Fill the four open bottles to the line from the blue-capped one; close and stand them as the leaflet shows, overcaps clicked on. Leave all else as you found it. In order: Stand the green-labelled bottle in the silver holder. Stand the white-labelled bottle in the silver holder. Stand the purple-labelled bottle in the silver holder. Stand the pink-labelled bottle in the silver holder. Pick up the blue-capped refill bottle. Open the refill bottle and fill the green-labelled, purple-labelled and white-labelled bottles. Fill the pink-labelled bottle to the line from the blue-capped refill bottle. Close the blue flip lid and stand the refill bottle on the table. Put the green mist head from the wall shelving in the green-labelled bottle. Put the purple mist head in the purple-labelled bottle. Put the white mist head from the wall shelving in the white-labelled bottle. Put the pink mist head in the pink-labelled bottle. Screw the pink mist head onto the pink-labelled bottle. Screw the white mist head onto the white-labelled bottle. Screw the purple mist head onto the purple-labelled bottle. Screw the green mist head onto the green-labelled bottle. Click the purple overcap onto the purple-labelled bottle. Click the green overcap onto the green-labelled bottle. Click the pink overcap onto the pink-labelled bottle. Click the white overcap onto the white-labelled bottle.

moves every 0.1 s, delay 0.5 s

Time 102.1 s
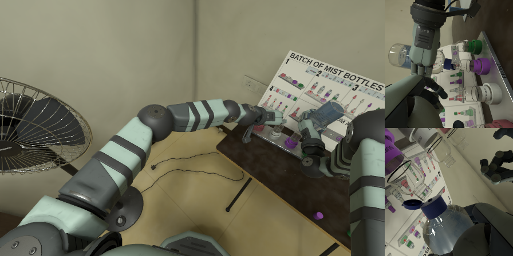C552 R612620354581501558443478580047t512508604i518569605m504568605r490570602e576557291 L575631360530579553405526515026t513487591i513434591m506464562r492467556e473579316 E513552

Ri499477496m501487497
Rt502537490r500493499
Rm501487496r501492499
Ri500478496
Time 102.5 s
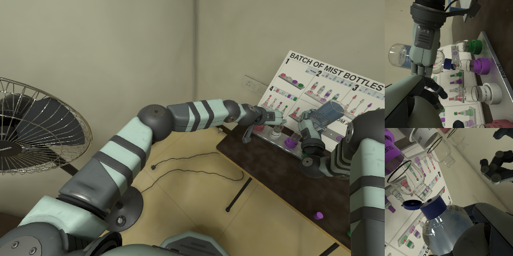C552 R612620354581501558443478580049t512507604i518569605m503568605r490571602e576557291 L575631360530579553405526515026t513487591i513434591m506464562r492467556e473579316 E513552

hold
hold
hold
hold
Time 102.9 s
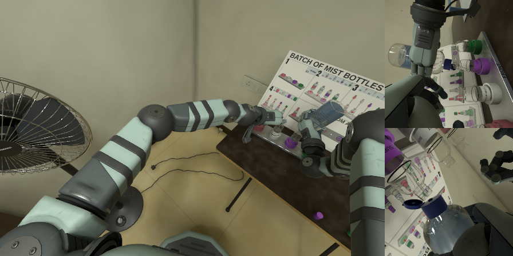C552 R612620354581501558443478580044t513511604i517568605m504567605r489570602e576557291 L575631360530579553405526515026t513487591i513434591m506464562r492467556e473579316 E513552

hold
hold
hold
hold
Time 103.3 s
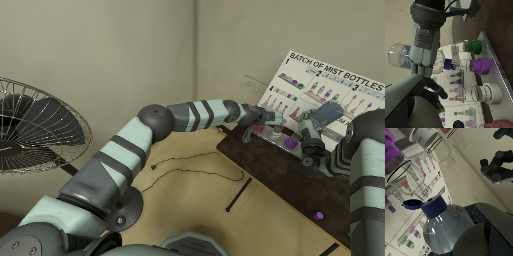C552 R612620354581501558443478580044t513511604i518567604m504567605r490570602e576557291 L575631360530579553405526515026t513487591i513434591m506464562r492467556e473579316 E513552

Rt502529494i499483498m500490498r500494499
Rt501521497i499488499m500493498r500495500
Rt500517499i499490500m500494499r500496500
Rt500514500i499492500m500495499
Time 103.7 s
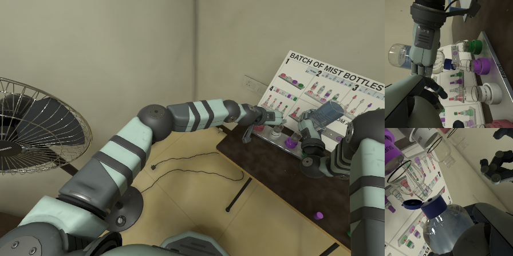C552 R612620354581501558443478580044t513511604i518567604m504567605r490570602e576557291 L575631360530579553405526515026t513487591i513434591m506464562r492467556e473579316 E513552

Rt500512500i500493500r500497500
Rt500511500i500494500m500496499
Rt499511500r500498500
Rt500513500
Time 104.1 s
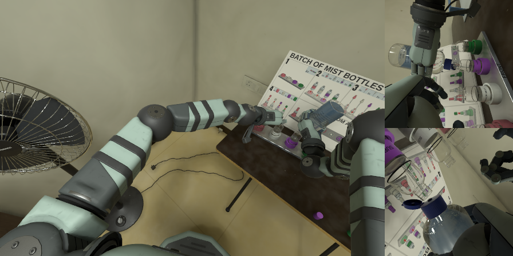C552 R612620354581501558443478580045t513510604i518568605m504568605r490570602e576557291 L575631360530579553405526515026t513487591i513434591m506464562r492467556e473579316 E513552

Rt500522497i499488499m500493498r500497500
Rt501528496i499485499m500491498r500496499
hold
Rt501525496i499485498r500495499
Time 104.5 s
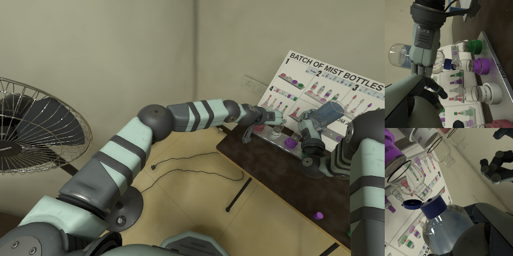C552 R612620354581501558443478580048t513508604i518569605m504568605r490570602e576557291 L575631360530579553405526515026t513487591i513434591m506464562r492467556e473579316 E513552

hold
hold
hold
hold
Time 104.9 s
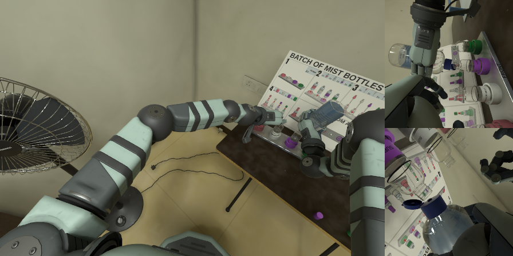C552 R612620354581501558443478580046t513510604i518569605m504568605r490570602e576557291 L575631360530579553405526515026t513487591i513434591m506464562r492467556e473579316 E513552

hold
hold
hold
hold
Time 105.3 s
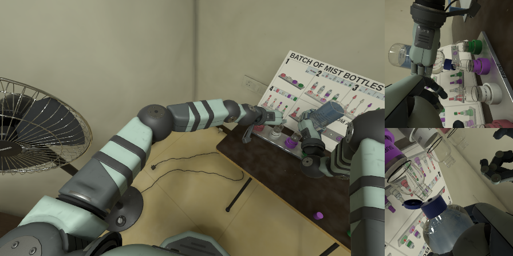C552 R612620354581501558443478580045t513510604i517568605m504568605r490570601e576557291 L575631360530579553405526515026t513487591i513434591m506464562r492467556e473579316 E513552

hold
hold
R496487501t499521497i500487499m500492498 L489499506
R491478504t499517499i500490500m500493499r500496500 L480499514e487503504
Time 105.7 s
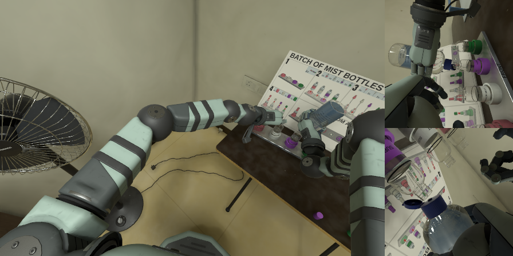C552 R612620354581501558443478580045t513510604i517568605m504568605r490570601e576557291 L575631360530579553405526515026t513487591i513434591m506464562r492467556e473579316 E513552

R482481511t499513499i500492500m500494498 L474498518e483503505
R474491517t499511500i500493500m500495499r500497500 L473499518e484502505
R471499520t499510500i500493500m500496499 L476499518
R473503519t499509500i500494500 L480499515
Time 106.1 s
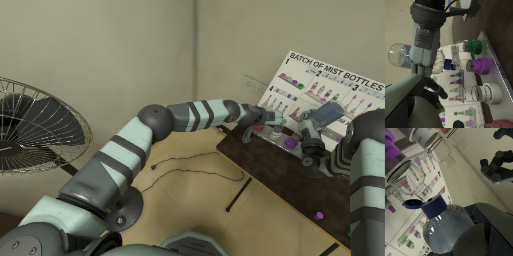C552 R612620354581501558443478580045t513510604i517568605m504568605r490570601e576557291 L575631360530579553405526515026t513487591i513434591m506464562r492467556e473579316 E513552

R481512512500499501500i500495500r500498500 L487499508
R490517505t499509500m500497499
R496512501
R498503499t499508500i500496500r500498500 L499499499
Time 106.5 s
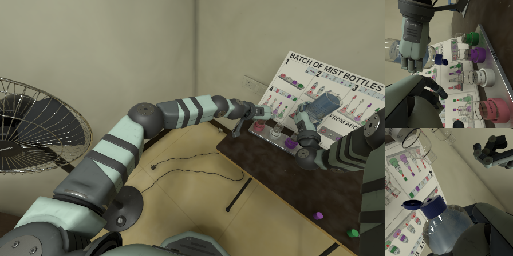C552 R605614360582500558444478580047t513508604i518569605m504568605r490570602e579551288 L566631368530579553405526515026t513487591i513434591m506464562r492467556e466579318 E513552

hold
hold
R498498499
R497499499t500508500
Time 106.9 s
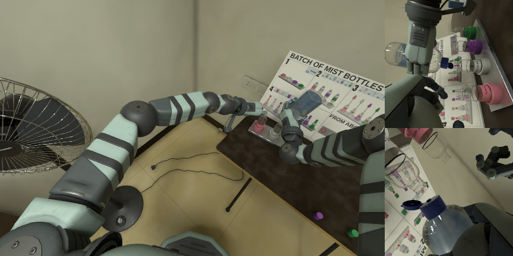C552 R598619365582501558444478580048t513507604i518569605m504568605r490571602e581556289 L561631372530579553405526515026t513487591i513434591m506464562r492467556e463579319 E513552

hold
hold
R499498499i499496500
hold
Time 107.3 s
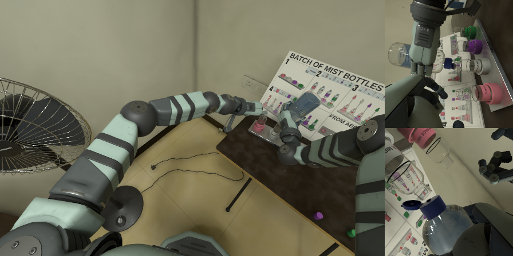C552 R597620365581501558444478579049t513507604i518569605m504568605r490571602e581557289 L560631372530579553405526515026t513487591i513434591m506464562r492467556e463579319 E513552

hold
hold
Rt500518499i500490500m500494499r500497500
Rt501531494i500482498m500490498r500495500
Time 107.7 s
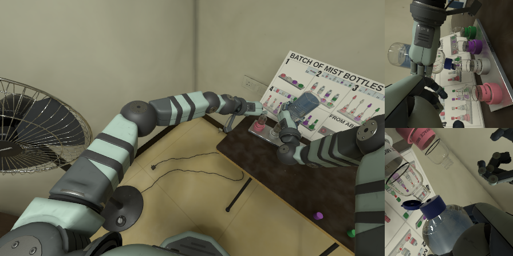C552 R597620365581501558444478579049t513507604i518569605m504568605r490571602e580557289 L560631372530579553405526515026t513487591i513434591m506464562r492467556e463579319 E513552

Rt502540489i499477496m500487497r500494499
Ri499477496r501493499
Rt502536490m500487497
hold
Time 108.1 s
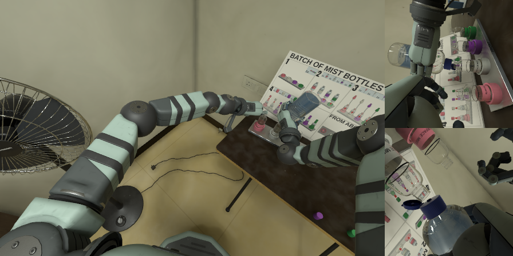C552 R597620366581501558443478579049t513507604i518569605m504568605r490571602e580557289 L560631372530579553405526515026t513487591i513434591m505464562r492467556e463579319 E513552

hold
hold
hold
hold
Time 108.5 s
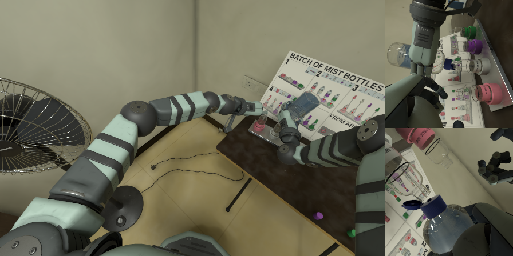C552 R597620366581501558444478579044t513511604i518568605m503567605r490570602e580557289 L560631372530579553405526515026t513487591i513434591m505464562r492467556e463579319 E513552

hold
hold
hold
hold
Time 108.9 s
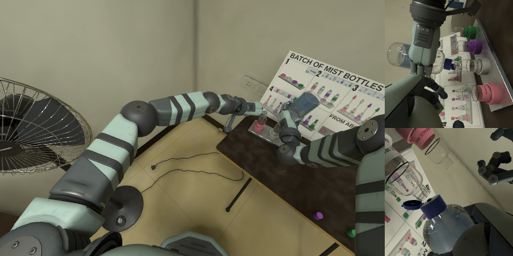C552 R597620366581501558444478579044t513511604i518568605m503567605r490570602e580557289 L560631372530579553405526515026t513487591i513434591m506464562r492467556e463579319 E513552

Rt501529495i499483498m501490498
Rt500521497i499487499m501493498r500495500
Rt499516499i500490500m501494499r500496500
Rt499513499i500492500m500495499r500497500
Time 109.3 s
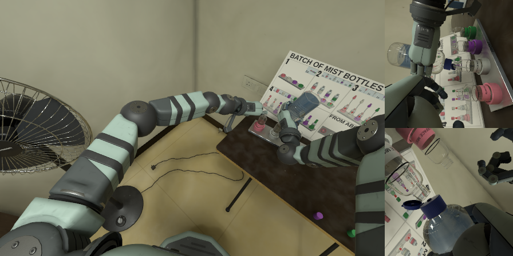C552 R597620366581501558444478579044t513511604i518568605m503567605r490570602e580557289 L560631372530579553405526515026t513487591i513434591m506464562r492467556e463579319 E513552

Rt499512500i500493500
Rt499510500i499493500m500496499
Rt499510500i499494500r500498500
Rt500510500i499495500m500497499
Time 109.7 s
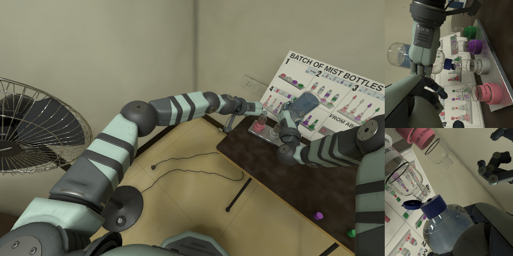C552 R597620366581501558444478579045t513510604i518568605m504567605r490570602e580557289 L560631372530579553405526515026t513487591i513434591m506464562r492467556e463579319 E513552

Rt500509500i500495500
hold
Rt500508500
hold
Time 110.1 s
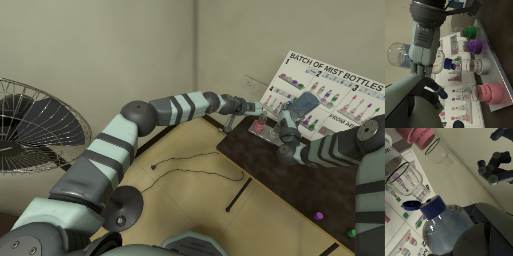C552 R597620366581501558444478579048t512508604i518569605m504568605r490570602e580557289 L560631372530579553405526515026t513487591i513434591m506464562r492467556e463579319 E513552

Rr500499500
hold
Ri499496500
hold
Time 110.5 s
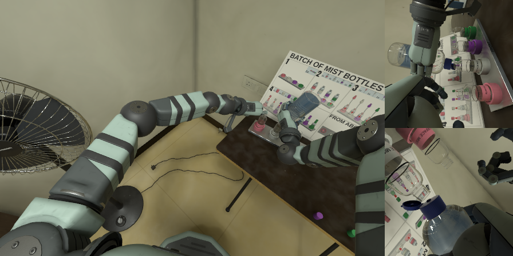C552 R597620366581501558444478579048t513508604i518569605m504568605r490570602e580557289 L560631372530579553405526515026t513487591i513434591m506464562r492467556e463579319 E513552

Rt500515499i499491500m500495499r500498500
Rt501529495i500483498m500491498r500496499
Rt503540490i500477496m500488497r500494499
Rm500487497r500493499
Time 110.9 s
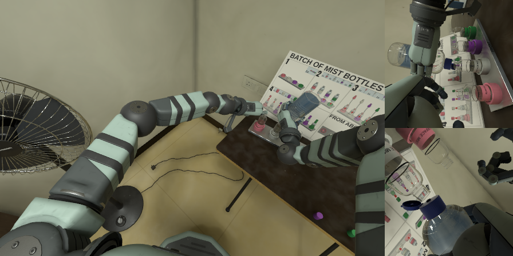C552 R597620366581501558444478579048t513507604i518569605m504568605r490571602e580557289 L560631372530579553405526515026t513487591i513434591m506464562r492467556e463579319 E513552

Rt502537490i499478496
Rt502536490
hold
hold
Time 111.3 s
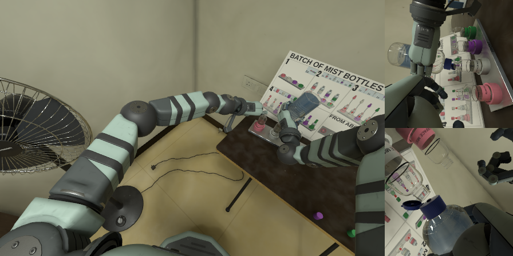C552 R597620366581501558444478579046t513509604i518569605m504567605r490570602e580557289 L560631372530579553405526515026t513487591i513434591m506464562r492467556e463579319 E513552

hold
hold
hold
hold
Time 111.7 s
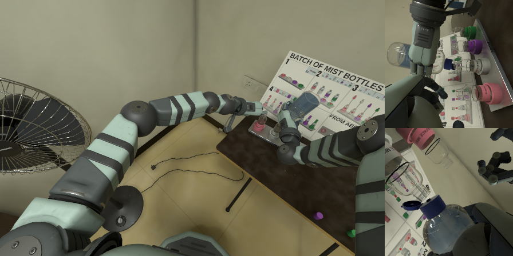C552 R597620366581501558444478579043t513511604i518567605m503567605r489570602e580557289 L560631372530579553405526515026t513487591i513434591m506464562r492467556e463579319 E513552

hold
hold
Rt501533492i499481497m501489497
Rt500524496i499485499m501492498r501495500
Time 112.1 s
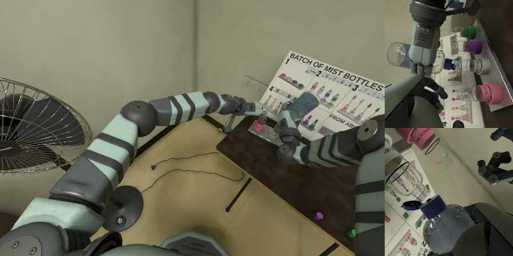C552 R597620366581501558444478579043t513511604i518567605m503567605r489570602e580557289 L560631372530579553405526515026t513487591i513434591m506464562r492467556e463579319 E513552

Rt500518498i499489499m501494498
Rt499514499i499491500m500495499r500496500
Rt499512500i500492500r500497500
Rt499511500i500494500m500496499
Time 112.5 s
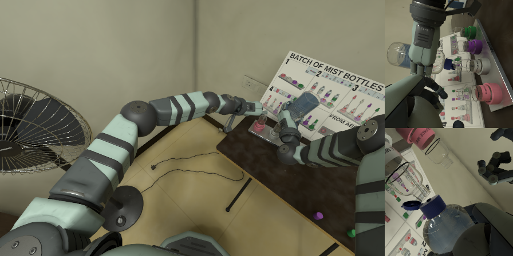C552 R597620366581501558444478579043t513511604i518567605m503567605r489570602e580557289 L560631372530579553405526515026t513487591i513434591m506464562r492467556e463579319 E513552

Rt499510500r500498500
Rt499510500i499495500m500497499
Rt500513500i499493500m500496499
Rt501527496i499486498m500492498r500496499
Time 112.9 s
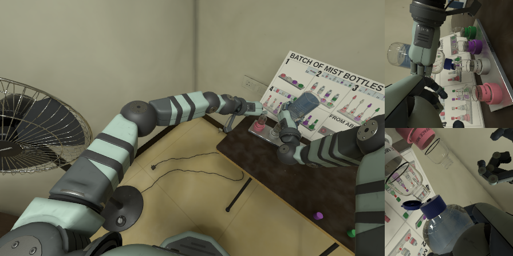C552 R597620366581501558444478579046t513509604i517568605m504567605r490570602e580557289 L560631372530579553405526515026t513487591i513434591m506464562r492467556e463579319 E513552

Rt503540490i500478496m500488497r500494499
Rt503539489i500477496
Rt502537490m501487496r501493499
Rt502535490
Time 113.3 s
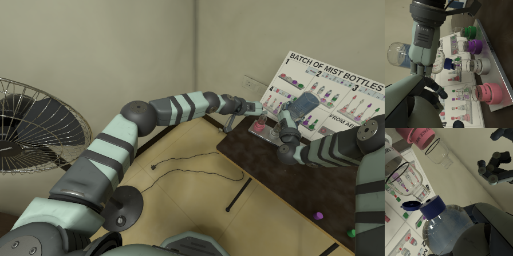C552 R597620366581501558444478579048t512508604i518568605m504567605r490570602e580557289 L560631372530579553405526515026t513487591i513434591m506464562r492467556e463579319 E513552

hold
hold
hold
hold
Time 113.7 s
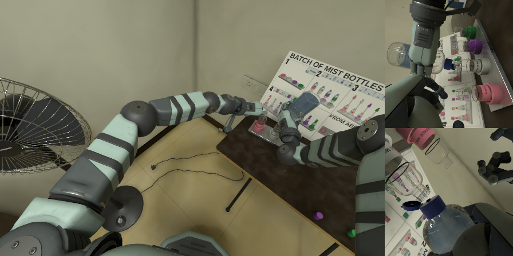C552 R597620366581501558444478579043t513512604i518567605m503567605r489570602e580557289 L560631372530579553405526515026t513487591i513434591m506464562r492467556e463579319 E513552

hold
hold
hold
hold
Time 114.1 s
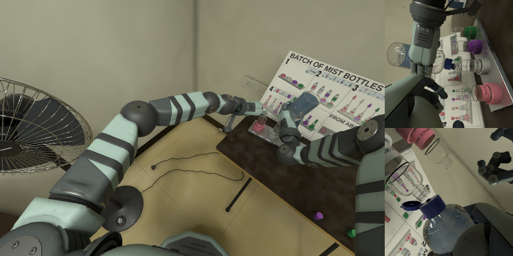C552 R597620366581501558444478579043t513512603i518567605m504567605r490570602e580557289 L560631372530579553405526515026t513487591i513434591m506464562r492467556e463579319 E513552

Rt502532493i498481497m500490497
Rt501524496i498485498m500492498r500495500
Rt501518499i499489500m500494499
Rt500514500i500491500m500495499r500496500
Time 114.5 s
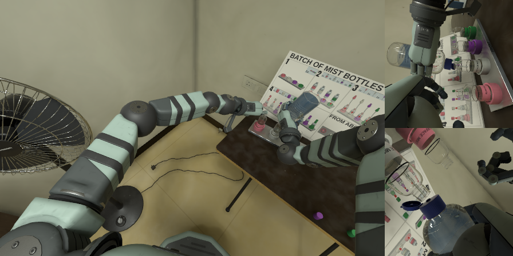C552 R597620366581501558444478579043t513512603i519567605m504567605r490570602e580557289 L560631372530579553405526515026t513487591i513434591m506464562r492467556e463579319 E513552

Rt500512500i500492500r500497500
Rt499511500i499493500m500496499
Rt500511500i499494500m500497499r500498500
Rt500510500
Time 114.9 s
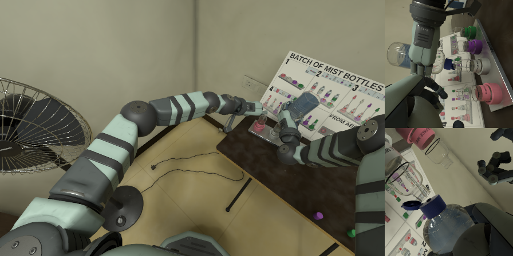C552 R597620366581501558444478579044t513511604i517568604m504567605r490570602e580557289 L560631372530579553405526515026t513487591i513434591m506464562r492467556e463579319 E513552

Rt500513500i500493500m500496499
Rt501524497i500486499m500493499r500496499
Rt502534492i500480497m500490497r500495499
hold
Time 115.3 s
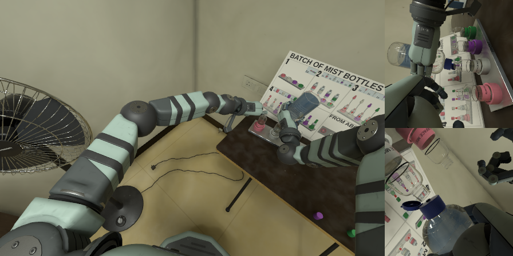C552 R597620366581501558444478579047t513508604i518569605m504567605r490570602e581557289 L560631372530579553405526515026t513487591i513434591m506464562r492467556e463579319 E513552

Rt501531493i499480497m500489497r500494499
hold
hold
hold
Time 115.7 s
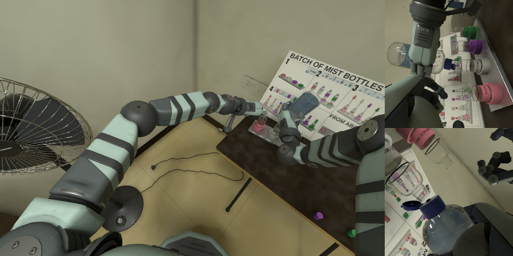C552 R597620366581501558444478579047t513509604i518569605m504567605r490570602e581557289 L560631372530579553405526515026t513487591i513434591m506464562r492467556e463579319 E513552

hold
hold
hold
hold
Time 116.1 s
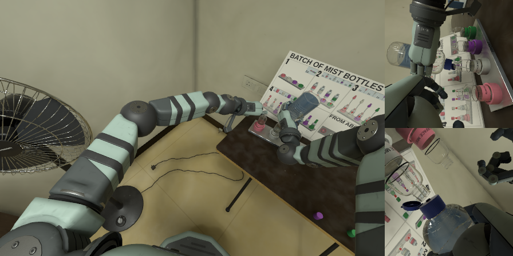C552 R597620366581501558444478579043t513511604i518568605m504567605r489569601e581557289 L560631372530579553405526515026t513487591i513434591m506464562r492467556e463579319 E513552

hold
hold
hold
hold
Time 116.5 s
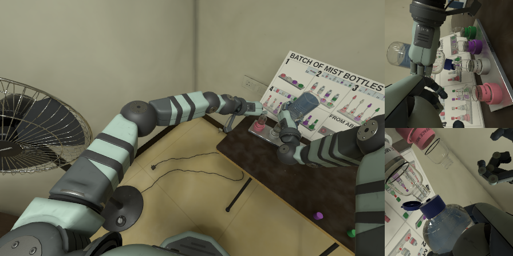C552 R597620366581501558444478579043t513511604i518568605m504567605r489569601e581557289 L560631372530579553405526515026t513487591i513434591m506464562r492467556e463579319 E513552

hold
hold
hold
hold
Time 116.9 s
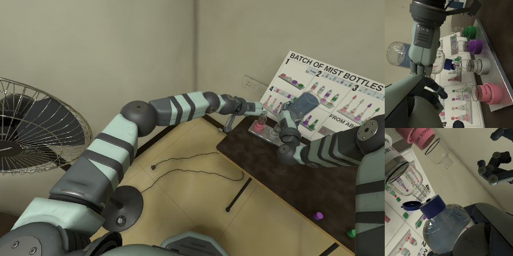C552 R597620366581501558444478579043t513511604i518568605m504567605r489569601e581557289 L560631372530579553405526515026t513487591i513434591m506464562r492467556e463579319 E513552

hold
hold
R495487501t499527495i499484498m500491498r501494500e507496495 L490499506
R491478504t498520497i499487499m500493498r501495500 L480499514
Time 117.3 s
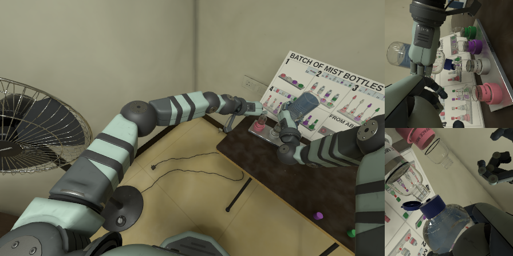C552 R597620366581501558444478579043t513511604i518568605m504567605r489569601e581557289 L560631372530579553405526515026t513487591i513434591m506464562r492467556e463579319 E513552

R482481511t498515499i500490500m500495499r501496500 L474498518
R474490517t499512500i500492500 L473498518
R472498520t499510500i500493500m501496499r500497500 L476499517
R473504519t500510500i499494500r500498500 L479500516
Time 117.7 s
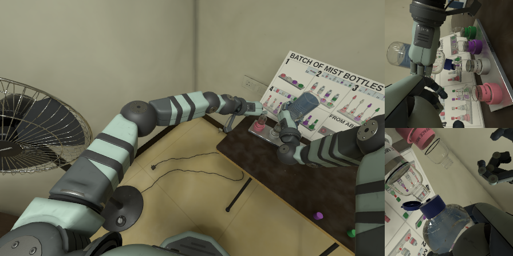C552 R597620366581501558444478579043t513511604i518568605m504567605r489569601e581557289 L560631372530579553405526515026t513487591i513434591m506464562r492467556e463579319 E513552

R481512513t500510500m500497499 L487500508
R489517505500499500500t501509500i499495500
R495512500i500495500r500498500
R499503499t500508500m500497499 L500498498
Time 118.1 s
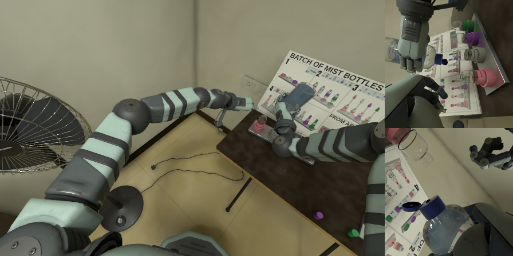C552 R590613370582501558444478580046t512509604i518568605m503567605r490569602e584555287 L551630379530579553405526515026t513487591i513434591m506464562r492467556e458578320 E513552

Ri500495500r500499500
hold
Rt500507500
hold
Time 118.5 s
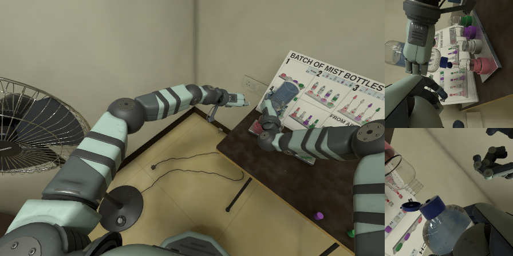C552 R582619376581501558444478580048t512508604i517569605m504567605r490570602e581563290 L546631383530579553405526515026t513487591i513434591m506464562r492467556e455578320 E513552

R500499499m500498500
L500499498
R500499499
hold
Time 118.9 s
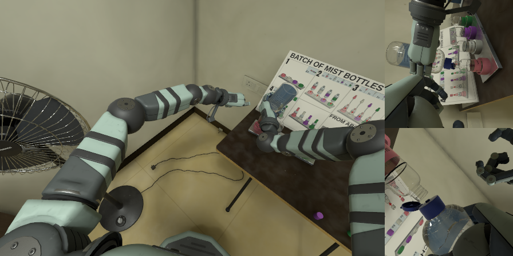C552 R582619377581501558443478579048t513508604i518569605m504567605r490570602e581563290 L546630384530579553405526515026t513487591i513434591m506464562r492467556e455578320 E513552

hold
hold
Rt500517499i499490500m500495499r500497500
Rt502531494i499482497m500491497r500496499
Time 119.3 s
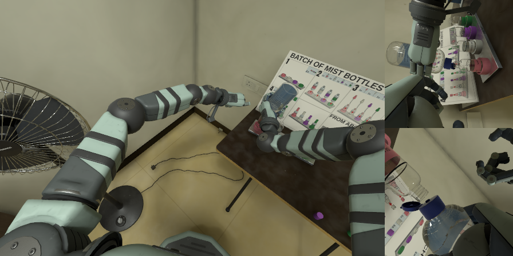C552 R582620377581501558443478579048t513508604i518569605m504568605r490570602e581563290 L546630383530579553405526515026t513487591i513434591m506464562r492467556e455578320 E513552

Rt503540490i499477496m500488497r500494499
Rt503538490r500494499
Rt502536490m501488497r501493499
Ri500478496
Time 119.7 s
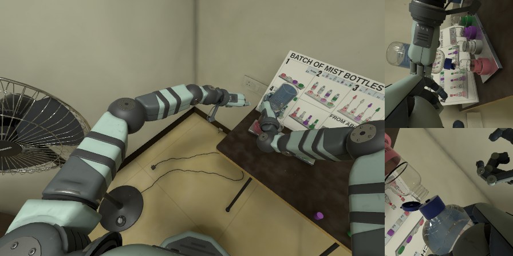C552 R582620377581501558443478579048t513508604i518569605m504568605r490570602e581563290 L546630383530579553405526515026t513487591i513434591m506464562r492467556e455578320 E513552

hold
hold
hold
hold
